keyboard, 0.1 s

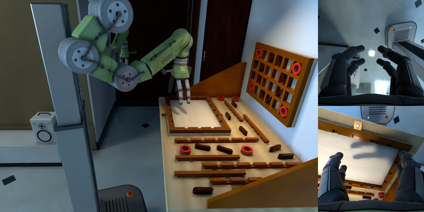R 98 367 899, 0 100 0, -29 0 96, 126, tips 18 -74 147, 18 74 147, -18 74 147, -18 -74 147. L -234 389 1401, 1 100 0, 11 0 -99, 30, tips 18 23 147, 18 -23 147, -18 -23 147, -18 23 147. Base. Camera 445, 1 43 90, 100 -1 0

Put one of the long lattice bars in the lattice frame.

R> d12 s9 thumb 0 1 0 index 0 -1 0 middle 0 -1 0 ring 0 1 0 L> x1
